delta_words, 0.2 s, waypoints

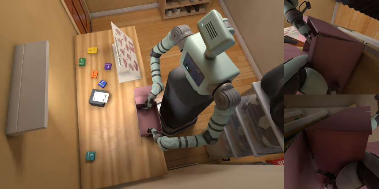R -19 1273 421, -70 71 1, 6 7 -100, 0, tips 10 30 104, 17 39 104, 2 41 104. L 28 1273 198, -47 88 -10, 21 0 -98, 6, tips 12 -32 102, 18 -50 104, 4 -51 104. Base. Camera 1300, -2 93 38, 100 2 0

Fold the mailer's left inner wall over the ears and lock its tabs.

R left 2 down 8 tipleft 1t507531484i498481489m502493496 L left 1 down 13 near 4 tipnear 2 ccw 1 tipleft 1 close 6t503493498i499507498m500503500 B500500500
